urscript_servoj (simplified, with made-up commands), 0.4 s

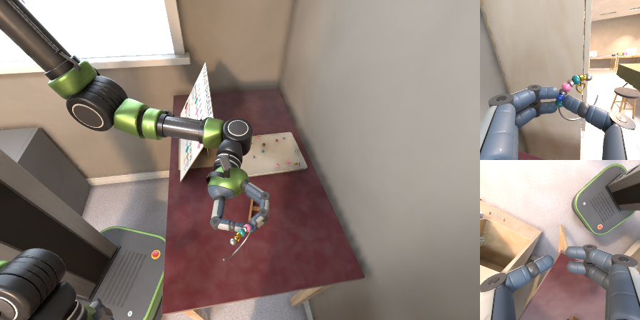R joints -17 -18 113 -32 -71 -123, 393 -181 145, 0 0 -100, -82 57 0, 16, tips 0 -17 130, 12 16 130, -12 16 130. L joints 3 16 71 84 -96 -10, 638 25 331, 59 -80 0, -79 -59 -16, 5, tips 0 12 128, 12 -11 130, -12 -10 130. Torso joints 783. Base. Camera 641 -142 732, -12 63 -77, 98 21 2
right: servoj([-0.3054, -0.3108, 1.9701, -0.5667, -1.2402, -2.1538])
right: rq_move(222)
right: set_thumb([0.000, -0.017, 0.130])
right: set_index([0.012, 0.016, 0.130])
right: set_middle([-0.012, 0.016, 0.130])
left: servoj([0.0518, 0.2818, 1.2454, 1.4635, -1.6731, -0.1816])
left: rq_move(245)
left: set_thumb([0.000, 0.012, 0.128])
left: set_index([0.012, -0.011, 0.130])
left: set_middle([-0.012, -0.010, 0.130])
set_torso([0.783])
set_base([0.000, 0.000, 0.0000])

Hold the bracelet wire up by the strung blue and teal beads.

right: servoj([-0.3139, -0.3057, 1.9682, -0.5710, -1.2483, -2.1489])
right: rq_move(223)
right: set_index([0.012, 0.016, 0.131])
left: servoj([0.0572, 0.2859, 1.2380, 1.4659, -1.6780, -0.1843])
left: rq_move(255)
left: set_thumb([0.000, 0.008, 0.126])
left: set_index([0.012, -0.007, 0.128])
left: set_middle([-0.012, -0.006, 0.128])
set_base([0.004, 0.008, 0.0214])
